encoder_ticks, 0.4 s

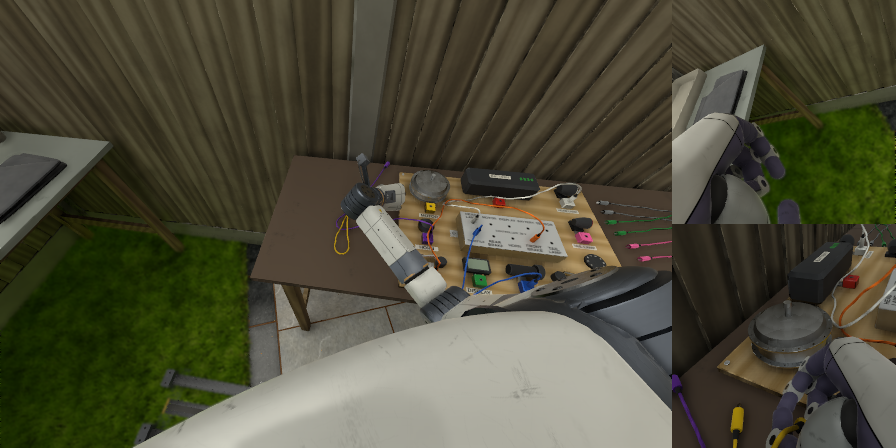R joints 12 12 -12 90 -41 -87 131, 573 -386 862, 63 -26 -73, -32 -94 6, 0, tips 20 42 106, 19 51 107, 6 45 63, -10 43 56, -22 41 51. L joints -19 63 51 125 73 -92 12, 390 469 1137, 0 0 -100, -100 1 0, 10, tips 17 -29 107, 18 -65 108, 6 -43 74, -10 -40 66, -21 -40 59. Torso joints 774. Base. Head -22 55. Camera 117 -27 1474, 53 -22 -82, -38 -93 0
2188,2187,1915,3074,1580,1057,3534,0,20,42,106,19,51,107,6,45,63,-10,43,56,-22,41,51,1836,2761,2627,3468,2882,1001,2185,10,17,-29,107,18,-65,108,6,-43,74,-10,-40,66,-21,-40,59,774,0,0,2048,1796,2673

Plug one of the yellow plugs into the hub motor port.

2221,2187,1866,3024,1589,1045,3578,0,23,69,82,25,25,84,6,45,63,-11,42,56,-21,41,51,1836,2761,2628,3469,2882,1001,2185,10,17,-29,107,17,-64,108,6,-43,74,-10,-40,66,-21,-40,59,774,0,0,2048,1796,2673
